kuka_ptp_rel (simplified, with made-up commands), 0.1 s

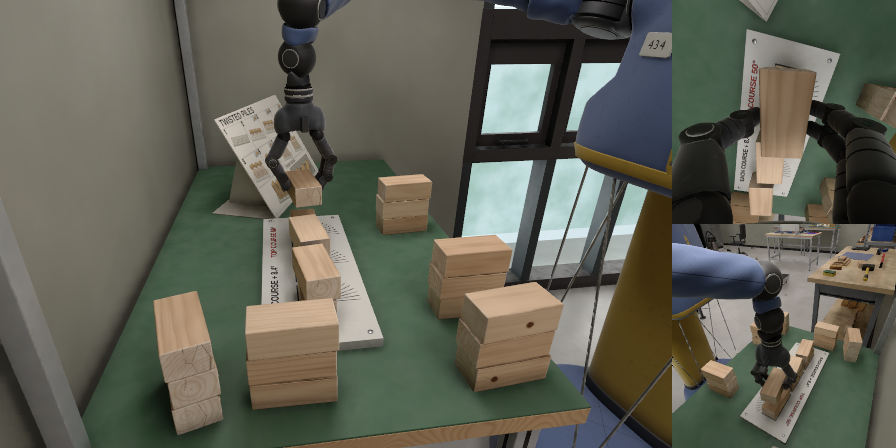R joints 110 49 -121 105 -72 8 -35, 743 -356 159, -1 0 -100, -100 2 1, 55, tips 0 -39 177, 15 38 178, -15 38 178. Torso joints 645. Base. Camera 961 539 486, -29 -86 -43, -95 32 0

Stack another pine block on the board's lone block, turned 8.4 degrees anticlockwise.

PTP_REL {A1 -0.61, A2 -0.12, A3 -0.02, A4 -0.13, A5 0.39, A6 -0.43, A7 0.05}
GRIP(40.3)
